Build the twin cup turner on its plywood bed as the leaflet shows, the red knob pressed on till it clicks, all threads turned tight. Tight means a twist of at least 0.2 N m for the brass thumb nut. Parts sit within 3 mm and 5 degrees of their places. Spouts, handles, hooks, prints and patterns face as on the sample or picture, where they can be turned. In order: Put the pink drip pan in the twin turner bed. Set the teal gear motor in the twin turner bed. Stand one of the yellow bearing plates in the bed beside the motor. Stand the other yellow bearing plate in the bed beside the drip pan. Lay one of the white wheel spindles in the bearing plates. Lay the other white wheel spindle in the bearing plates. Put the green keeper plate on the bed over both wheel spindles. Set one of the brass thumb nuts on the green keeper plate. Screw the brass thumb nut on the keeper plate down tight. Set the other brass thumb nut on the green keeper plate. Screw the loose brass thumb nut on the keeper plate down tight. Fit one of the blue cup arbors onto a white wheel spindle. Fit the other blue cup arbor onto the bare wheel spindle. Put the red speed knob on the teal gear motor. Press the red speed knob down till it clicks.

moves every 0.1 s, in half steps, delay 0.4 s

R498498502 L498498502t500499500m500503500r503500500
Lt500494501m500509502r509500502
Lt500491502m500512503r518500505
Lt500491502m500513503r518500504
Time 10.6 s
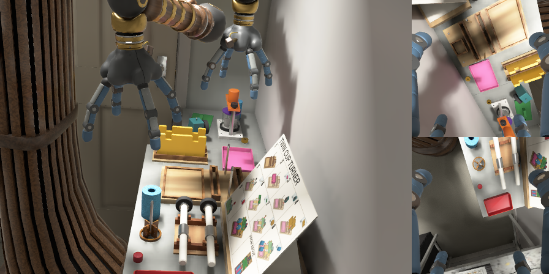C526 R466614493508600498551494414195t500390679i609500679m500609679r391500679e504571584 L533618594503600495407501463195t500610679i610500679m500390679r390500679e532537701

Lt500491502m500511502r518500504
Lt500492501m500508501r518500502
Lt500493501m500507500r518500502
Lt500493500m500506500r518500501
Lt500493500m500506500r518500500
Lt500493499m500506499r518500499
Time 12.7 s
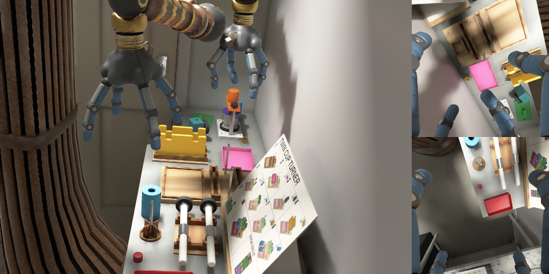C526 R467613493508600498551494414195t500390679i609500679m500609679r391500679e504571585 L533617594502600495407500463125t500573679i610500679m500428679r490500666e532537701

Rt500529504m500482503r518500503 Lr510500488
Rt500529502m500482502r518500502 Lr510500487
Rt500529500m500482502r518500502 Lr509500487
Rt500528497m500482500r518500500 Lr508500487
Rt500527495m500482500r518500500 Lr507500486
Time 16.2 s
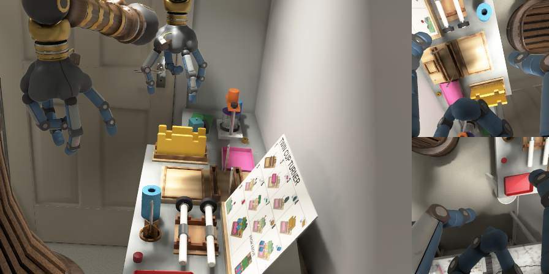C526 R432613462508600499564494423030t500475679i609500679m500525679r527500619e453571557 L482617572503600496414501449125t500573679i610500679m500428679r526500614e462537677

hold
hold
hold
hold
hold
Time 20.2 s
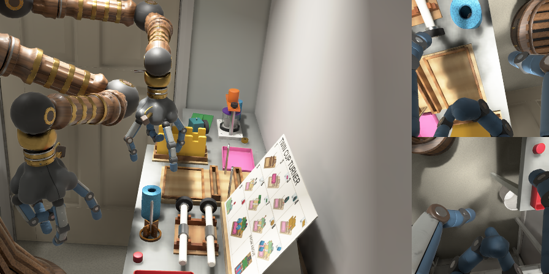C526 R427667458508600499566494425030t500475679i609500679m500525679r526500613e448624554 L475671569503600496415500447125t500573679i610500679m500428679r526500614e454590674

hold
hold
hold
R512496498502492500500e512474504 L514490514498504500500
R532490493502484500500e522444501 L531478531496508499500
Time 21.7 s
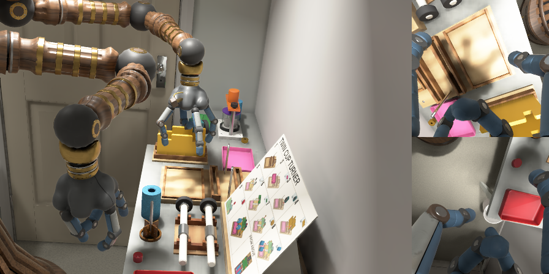C526 R455664452506599511591499458030t500475679i609500679m500525679r526500613e459595548 L503667594503599484405497468125t500573679i610500679m500428679r526500614e446594694

R567478484505470497500e508488465 L578510569492518497500
R559484485505472497500e507488467 L574518569491518494500
R548486489504478499500e507494471 L570528568493516495500
R533486493502484498500e504480476 L569534566492516497500
R515496496e500482488 L562548556494514497500
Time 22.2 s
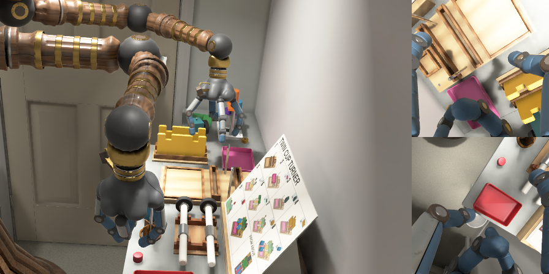C526 R474658449501598518599501486030t500475679i609500679m500525679r526500613e461587540 L523667611502597475402497483125t500573679i610500679m500428679r526500614e443597698

R502498498500498498500 L551552547495512495500
L537548534497508495500
L525532524499506496500
L509520509
hold
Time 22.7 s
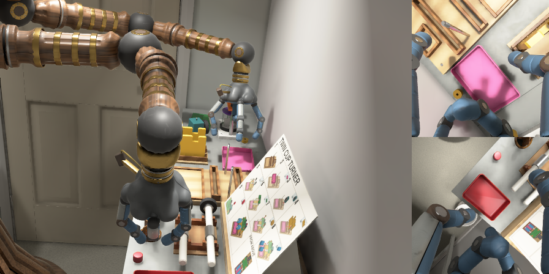C526 R484656447499598521600500502030t500475679i609500679m500525679r526500613e462582534 L542678628499594467400498499125t500573679i610500679m500428679r526500614e445603693

hold
hold
hold
hold
L498498498
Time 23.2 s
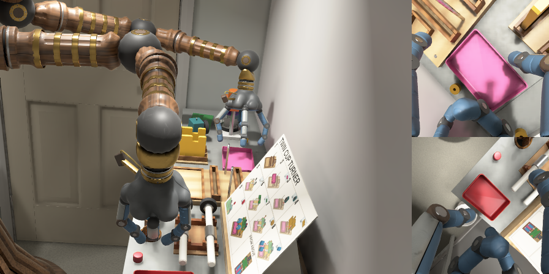C526 R484656447499598521600500502030t500475679i609500679m500525679r526500613e462582534 L547684633499594466400500503125t500573679i610500679m500428679r526500614e447608688

R498500498
hold
R498498500
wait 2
L497518493
L496542489500500502500
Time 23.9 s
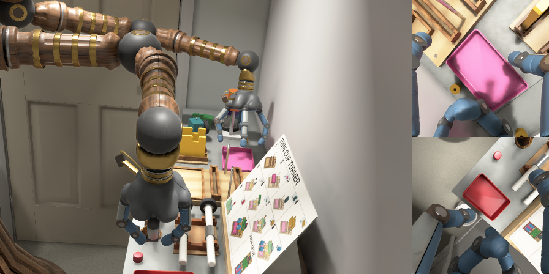C526 R484656446499598521600500502030t500475679i609500679m500525679r526500613e462582533 L547684633499594466400500503125t500573679i610500679m500428679r526500614e447608687

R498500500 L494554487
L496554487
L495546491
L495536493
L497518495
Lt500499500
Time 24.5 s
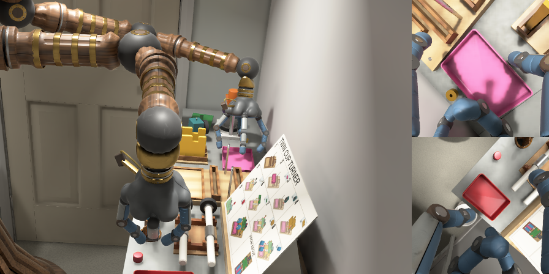C526 R484656447499598521600500502030t500475679i609500679m500525679r526500613e462582534 L547692631498594466400499503125t500573679i610500679m500428679r526500614e448612684

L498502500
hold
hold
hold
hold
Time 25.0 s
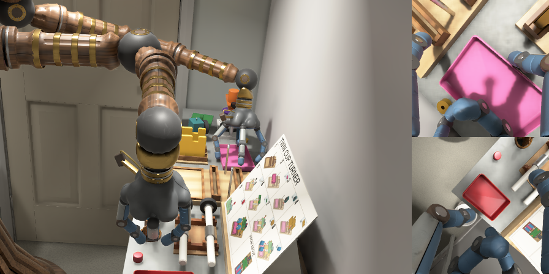C526 R484656447499598521600500502030t500475679i609500679m500525679r526500613e462582534 L547700629498594466400499503125t500573679i610500679m500428679r526500614e448615681

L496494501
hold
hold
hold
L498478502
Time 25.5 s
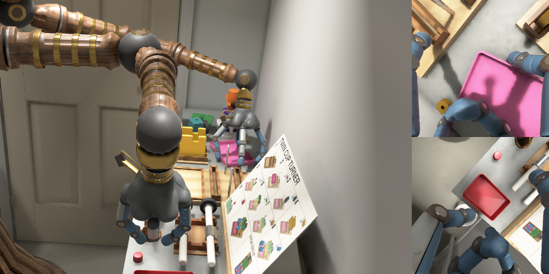C526 R484656447499598521600500502030t500475679i609500679m500525679r526500613e462582533 L547700629499594466400499503125t500572679i610500679m500427679r526500614e448616682

L497458506500498500500
L496444512500494500500
L494444513500486500500
L492460511500476500500
L491482507498468500500
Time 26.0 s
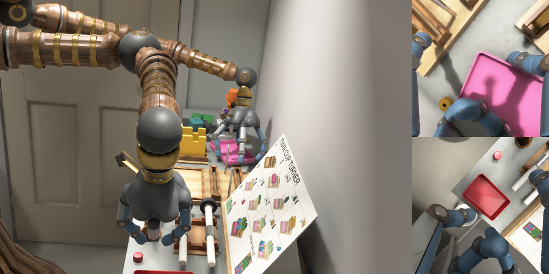C526 R484656446499598521600500502030t500475679i609500679m500525679r526500613e462582533 L547697630499594466400499502125t500572679i610500679m500427679r526500614e448615683

L491494505498464500500
L491496507500464500500
L491494507500464500500
L489494504500464500500
L489494504500464500500
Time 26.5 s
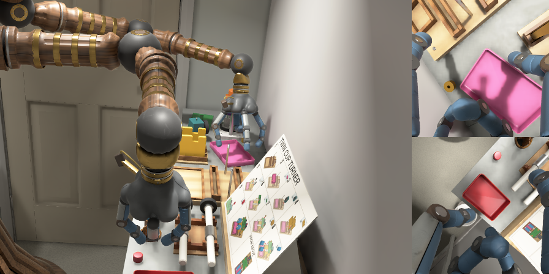C526 R484656447499598521600500502030t500475679i609500679m500525679r526500613e462582533 L546688632506594466402500481125t500572679i610500679m500427679r526500614e444610692

L491496505498464500500
L491496505498464500500
L491494505500464500500
L491494505500464500500
L491494505500464498500
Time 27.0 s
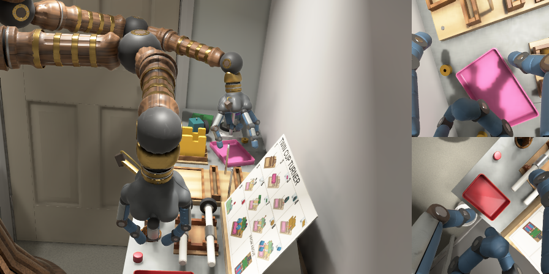C526 R484656447499598521600500502030t500475679i609500679m500525679r526500613e462582533 L544687634517594471415500448125t500572679i610500679m500427679r526500614e439609701

L491494505500464500500
L491494505500464500500e500500498
L491496505500464500500e501504496
L491496503500464500500e503502494
L491496503500464500500e505502493
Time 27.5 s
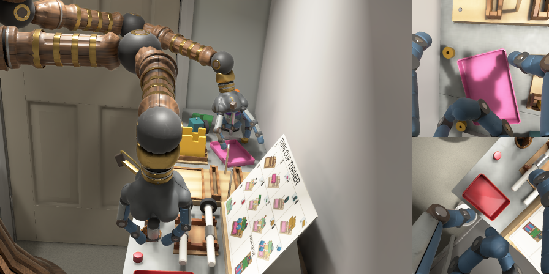C526 R484656447499598521600500502030t500475679i609500679m500525679r526500613e462582533 L543686636527594479438500421125t500572679i610500679m500427679r526500614e436608706

L493494505502464500500
L491496505502464500500
L491496503500464500500
L491494503500464500500
L493494503500464498500
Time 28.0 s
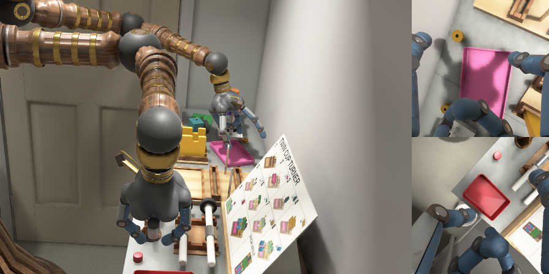C526 R484656447499598521600500502030t500475679i609500679m500525679r526500613e462581533 L541685638533594490473500404125t500572679i610500679m500427679r526500614e435607707

L493494505500464498500
L493496505500464500500
L493496503502466500500
L493496503502470500500
L494494501500476500500
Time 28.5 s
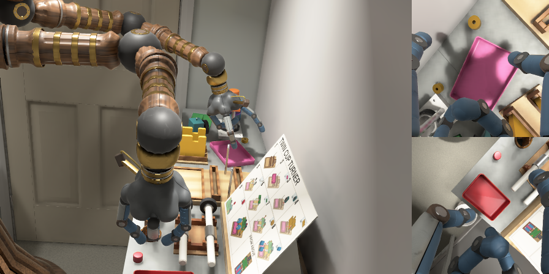C526 R484656447499598521600500502030t500475679i609500679m500525679r526500613e462581533 L540684640535594502508499400125t500572679i610500679m500427679r526500614e436606706

L496496501500482500500
L496498501502490500500
hold
L498498502500500500500
hold
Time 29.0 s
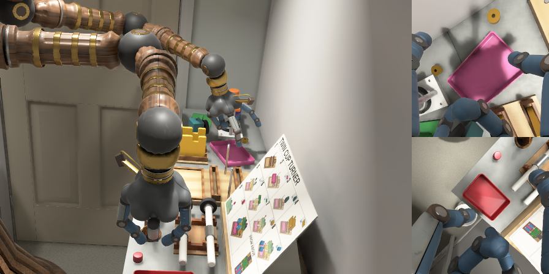C526 R484656447499598521600500502030t500475679i609500679m500525679r526500613e462581533 L539683641533594511533500406125t500572679i610500679m500427679r526500614e438606703

hold
hold
hold
L498500498
hold
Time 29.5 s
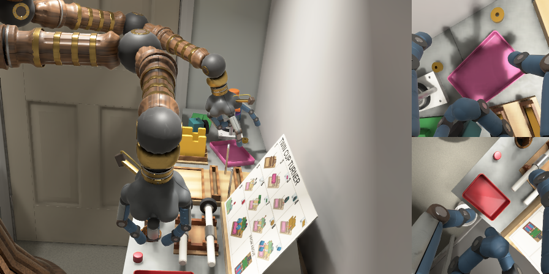C526 R484656447499598521600500502030t500475679i609500679m500525679r526500613e462581533 L539683641532594512535500407125t500572679i610500679m500427679r526500614e439606702

L498498500
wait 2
Lt500513501m500486500
Lt500511501m500488500
Lt500510501m500489500
Lt500508501m500493501
Lt500507501m500494501
Lt500507501m500494501
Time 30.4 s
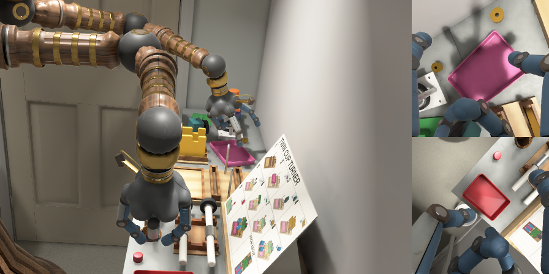C526 R484656447499598521600500502030t500475679i609500679m500525679r526500613e462581533 L539683641532594512535500406138t500579680i610500679m500421679r526500614e439606702

Lt500508500m500494500
Lt500508500m500494500
Lt500508500m500494500
Lt500508499m500494500
Lt500509499m500494500
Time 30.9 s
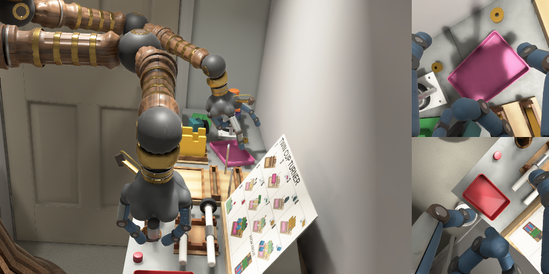C526 R484656447499598521600500502030t500475679i609500679m500525679r526500613e462581533 L539683641532594512535500406161t500591681i610500679m500410680r526500614e439606702

Lt500509498m500494500
L498502500t500509498m500494499
L502522502m500495499
L506544503
L506554503
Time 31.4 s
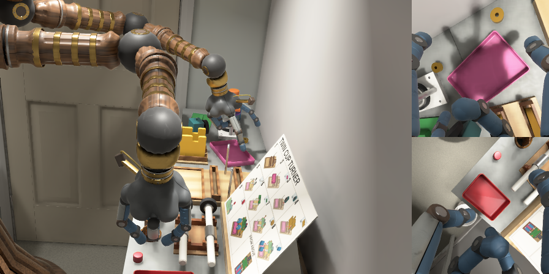C526 R484656447499598521600500502030t500475679i609500679m500525679r526500613e462581533 L539683641532594512535500406184t500604680i610500679m500400680r526500614e439606702

L505556505m500499500e501538482
L505548505
L504536503
L500518500
hold
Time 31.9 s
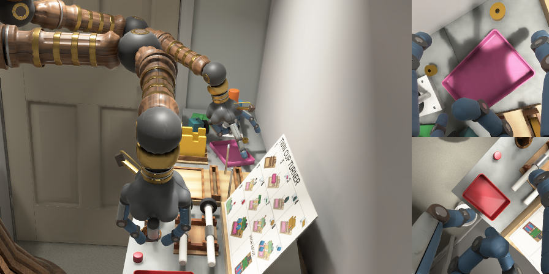C526 R484656447499598521600500502030t500475679i609500679m500525679r526500613e462581533 L540692641532594512536500407195t500613678i610500679m500394679r526500614e439610701

L498498502
hold
Lt500491501m500504500
Lm500518505
Lt500490500m500518504
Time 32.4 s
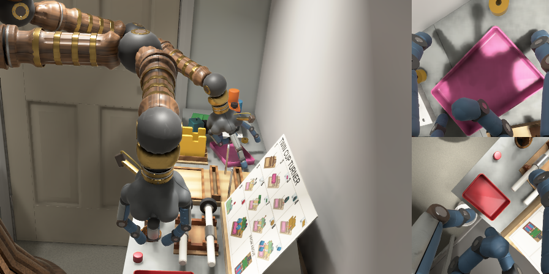C526 R484656447499598521600500502030t500475679i609500679m500525679r526500613e462581533 L541701642532594512535500406195t500613678i610500679m500393679r526500614e439615699

Lt500487500m500518504
Lt500486500m500518503
Lt500487500m500518502
Lt500485500
Lt500483501
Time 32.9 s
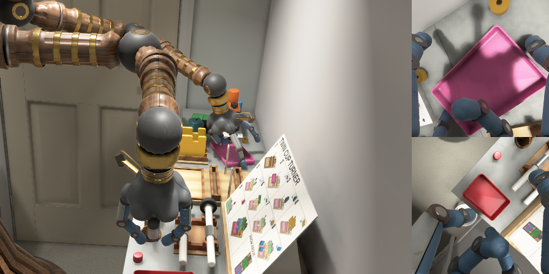C526 R484656447499598521600500502030t500475679i609500679m500525679r526500613e462581533 L541701642532594512535500406171t500600679i610500679m500410683r526500614e439615699

Lt500481502
Lt500481504
Lt500482505
hold
hold
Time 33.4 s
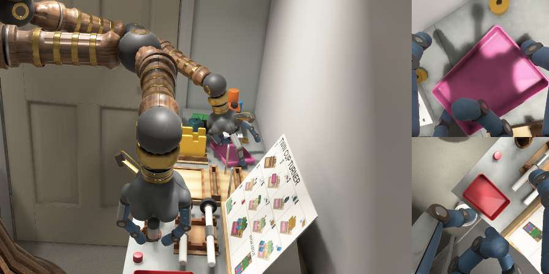C526 R484656447499598521600500502030t500475679i609500679m500525679r526500613e462581533 L541701642532594512535500406167t500595677i610500679m500408683r526500614e439615699

L498478500
L496458497
L495444495
L491436491500502500500
L488422486
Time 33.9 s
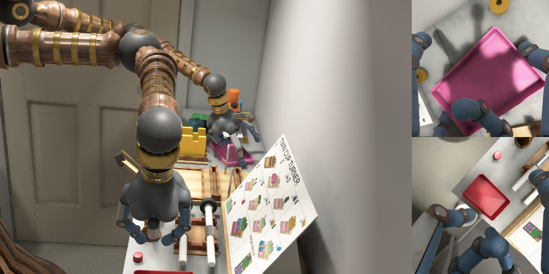C526 R484656447499598521600500502030t500475679i609500679m500525679r526500613e462581533 L541699642532594512535500406167t500592681i610500679m500405682r526500614e439614699

L485414477500504502500
L480410473500504502500
L475410468500504500500e509464497
L469418455500508500500
L460432443500510502500
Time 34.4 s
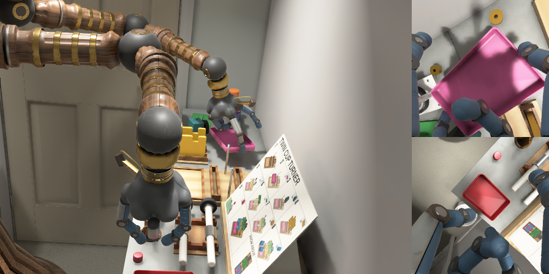C526 R484656447499598521600500502030t500475679i609500679m500525679r526500613e462581533 L540683640533594512534500406167t500591681i610500679m500405682r526500614e439607701

L452448432500510502500
L446464422500510500500
L444478418500512500500
L444488420500512502500
L442496420500512502500e519506467
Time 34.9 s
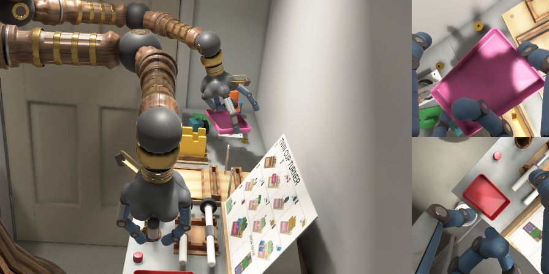C526 R484656447499598521600500502030t500475679i609500679m500525679r526500613e462581533 L530660625533594509527500404167t500591681i610500679m500405682r526500614e442595701

L442504420500514500500e520512463
L442514420500514500500e521516459
L444522422500512502500e521518455
L447538427500510502500e519526454
L454554436500510500500e515536458
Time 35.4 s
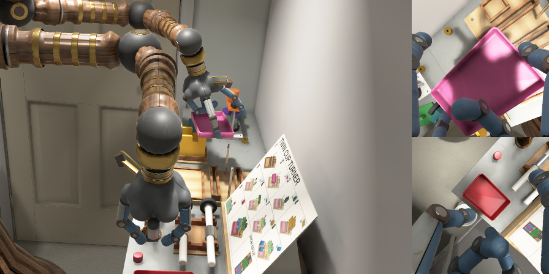C526 R484656446499598521600500502030t500475679i609500679m500525679r526500613e462582533 L514658602534594505515500401167t500591681i610500679m500405682r526500614e446594694

L463570450500510500500
L471582463
L476584474498504500500
L481576481498504500500
L489560490
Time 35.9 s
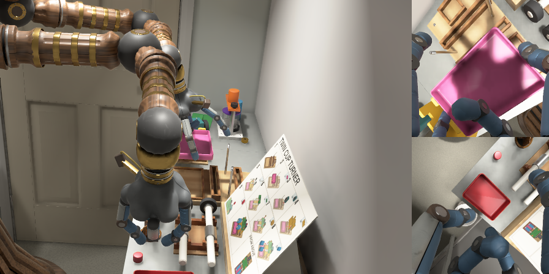C526 R484656446499598521600500502030t500475679i609500679m500525679r526500613e462581534 L502668585534594503505501400167t500591681i610500679m500405682r526500614e450599684

L494544497
L496522501
hold
hold
L498496500500502500500
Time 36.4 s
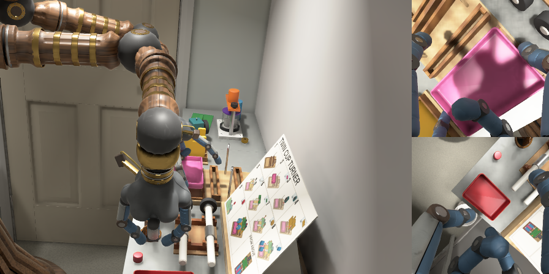C526 R484656446499598521600500502030t500475679i609500679m500525679r526500613e462581533 L498690578534594501502501400167t500591681i610500679m500405682r526500614e450611678

L498498500
L500502502
L500506502
L498508502
L498508502498500500500
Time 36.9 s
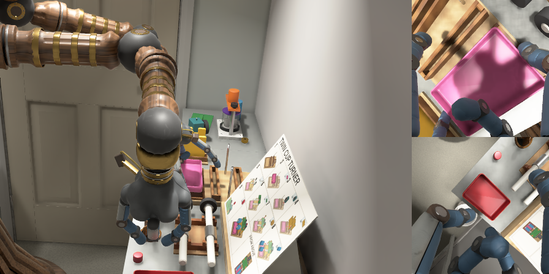C526 R484656446499598521600500502030t500475679i609500679m500525679r526500613e462581533 L498691578534594501501501400167t500591681i610500679m500405682r526500614e450612678

L497508504
L497508504
L498510502
L498510500
L498510500
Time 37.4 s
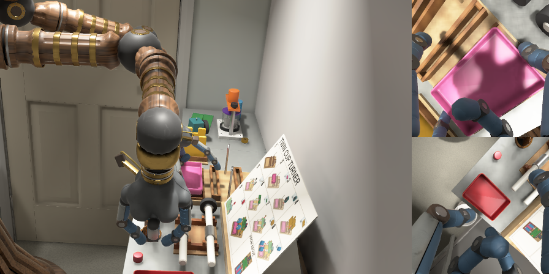C526 R484656446499598521600500502030t500475679i609500679m500525679r526500613e462581533 L498693578534594500502500400167t500591681i610500679m500405682r526500614e450613678

L498506502498500500500
L498502502
hold
hold
L498500502t500510499i498500500m500498501
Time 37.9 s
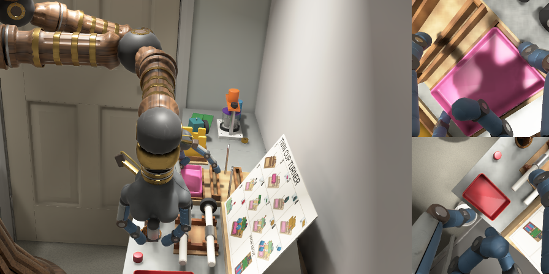C526 R484656446499598521600500502030t500475679i609500679m500525679r526500613e462581533 L498696579534594500502500400167t500591681i610500679m500404682r526500614e449615679

Lt500514498i488500504m500501502
Lt500517495i488500503m500502502
Lt500513497i489500503m499500502
Li493500501m499497501
Li493500501m499493499
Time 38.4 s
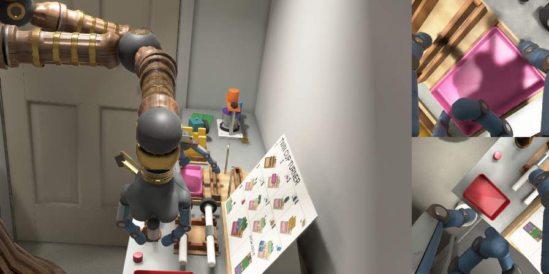C526 R484656446499598521600500502030t500475679i609500679m500525679r526500613e462581533 L498696579534594500502500400172t500596681i608500679m501404683r526500614e449615678

Lt500503500i494500500m498485495
Li495500500m498482494
Li495500500m498482494
Lt500497501i495500500m500492496
Lt500493501i495500499
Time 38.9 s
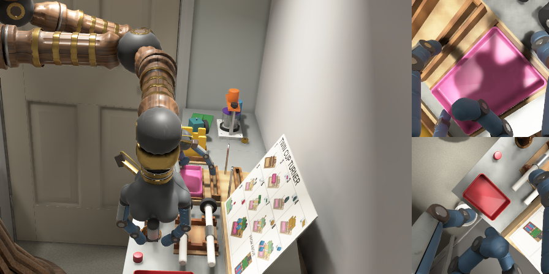C526 R484656446499598521600500502030t500475679i609500679m500525679r526500613e462581533 L498696578534594501502500400190t500612677i593500683m501403684r526500614e450614678

Lt500492501i495500499m501498498
L498496500t500494501i495500499m501502500
L496480501t500496501i495500499m500504501e500500500
L491464503i495500499m500505501
L489454502i495500499m500505501
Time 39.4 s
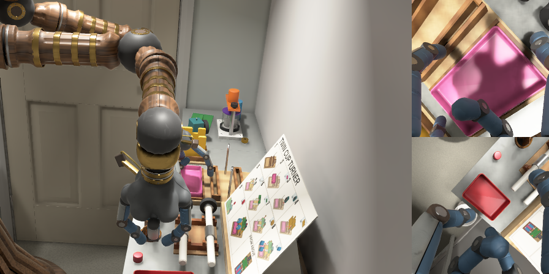C526 R484656446499598521600500502030t500475679i609500679m500525679r526500613e462581533 L498696579534594500502499400195t500609678i585500682m499386678r526500614e449615679

L491448505i495500499m500504501
L492442511500500502500i495500498
L494438523499498504500m500501500
L499436544499494508500i498500499
L506442566498492512500
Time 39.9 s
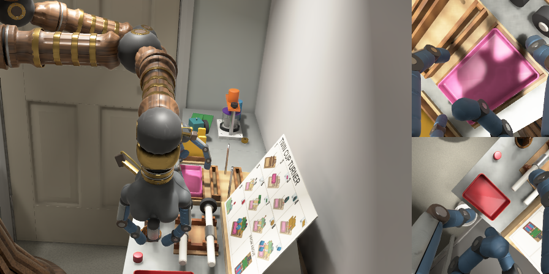C526 R484656446499598521600500502030t500475679i609500679m500525679r526500613e462581533 L497688579534594499501499400193t500604679i577500680m500391679r526500614e449612680

L513458585497490516500e475486555
L517474596497490518500e468496560
L516486600497490518500e467500555
L516490600497488518500
L517494600497488518500
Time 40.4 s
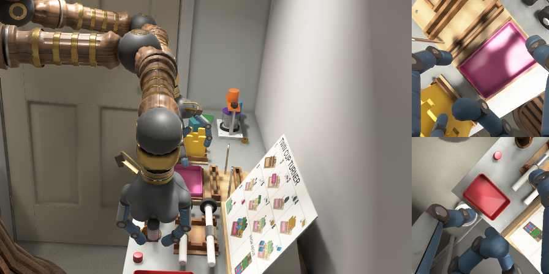C526 R484656446499598521600500502030t500475679i609500679m500525679r526500613e462581533 L497672590528596500506498400192t500604679i573500679m500393679r526500614e447603689

L517496600497488518500
L517498598497488518500
L517498598497488516500
L517498600497488516500e478504525
L517498600499488518500e483506518
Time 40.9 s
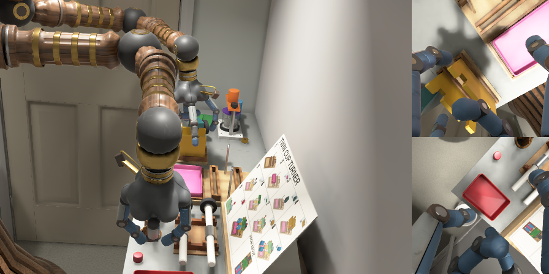C526 R484656447499598521600500502030t500475679i609500679m500525679r526500613e462581533 L501670618511599498517496402192t500604679i573500679m500393679r526500614e437602705

L517500598499488518500
L517498598497490516500
L516498592497490516500
L513498583498490514500
L508498564500492510500
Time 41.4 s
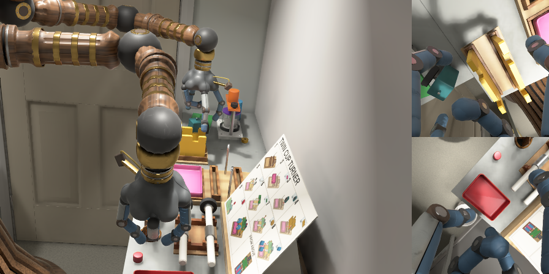C526 R484656447499598521600500502030t500475679i609500679m500525679r526500613e462582533 L506670648493600495530497405192t500604679i573500679m500393679r526500614e429602716

L507498546501494508500
L502498523
hold
hold
hold
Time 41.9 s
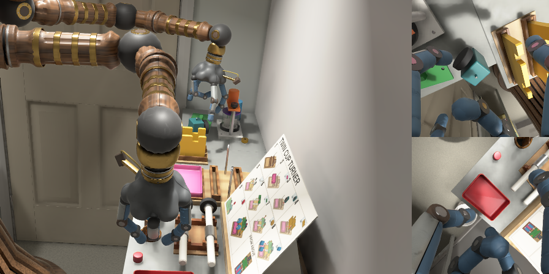C526 R484656447499598521600500502030t500475679i609500679m500525679r526500613e462581533 L510670669481598491538499407192t500604679i573500679m500393679r526500614e427600718

hold
hold
Lt500476503m500508502
Lt500468505m500518505
Lt500468503m500518505
Lt500470498m500518503
